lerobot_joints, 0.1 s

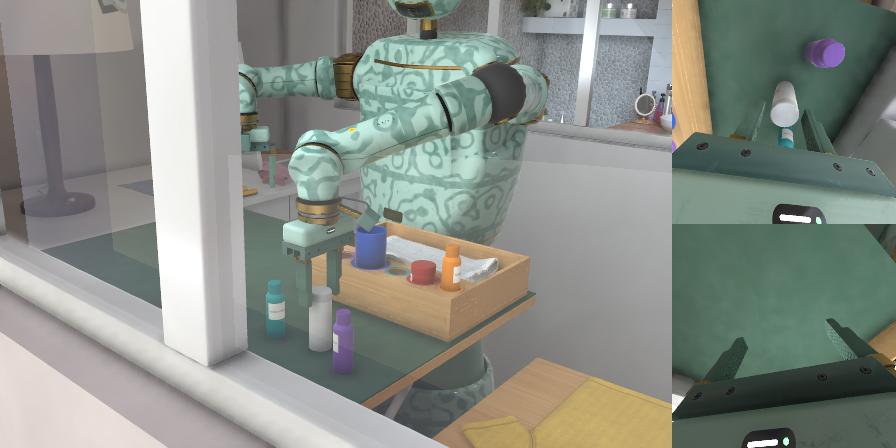R joints 88 51 -80 121 127 -118 54, 404 -208 150, 0 0 -100, -82 57 0, 110. L joints 108 34 -122 71 132 -83 -26, 576 274 94, -1 0 -100, 99 14 -1, 52. Torso joints 348. Base. Camera 1199 1058 517, -61 -73 -30, -77 64 1
{"right_j1.pos": 87.8, "right_j2.pos": 51.3, "right_j3.pos": -79.6, "right_j4.pos": 121.3, "right_j5.pos": 127.1, "right_j6.pos": -117.9, "right_j7.pos": 53.7, "right_grip.pos": 100, "left_j1.pos": 107.5, "left_j2.pos": 33.5, "left_j3.pos": -121.8, "left_j4.pos": 71.1, "left_j5.pos": 132.4, "left_j6.pos": -82.9, "left_j7.pos": -26.4, "left_grip.pos": 47, "t1.pos": 348.3, "forward.pos": 0.0, "left.pos": 0.0, "turn_left.pos": 0.0}

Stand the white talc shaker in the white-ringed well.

{"right_j1.pos": 87.8, "right_j2.pos": 51.2, "right_j3.pos": -79.7, "right_j4.pos": 121.3, "right_j5.pos": 127.2, "right_j6.pos": -117.9, "right_j7.pos": 53.7, "right_grip.pos": 100, "left_j1.pos": 105.9, "left_j2.pos": 33.2, "left_j3.pos": -122.3, "left_j4.pos": 70.4, "left_j5.pos": 131.1, "left_j6.pos": -80.7, "left_j7.pos": -27.4, "left_grip.pos": 47, "t1.pos": 348.2, "forward.pos": 0.1, "left.pos": 0.0, "turn_left.pos": 0.0}
